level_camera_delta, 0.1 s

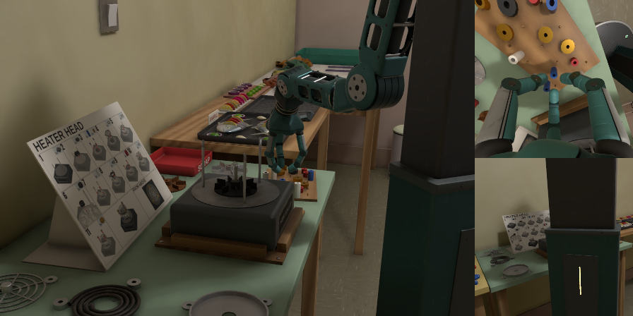R 124 444 1349, 0 100 0, 17 0 -98, 25, tips 0 -21 152, 18 10 152, -18 11 153. Base. Camera 517, 0 30 95, 100 -1 0

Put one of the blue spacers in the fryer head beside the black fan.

R500503500500500500500t500501500i500500500m500500499 B500500500
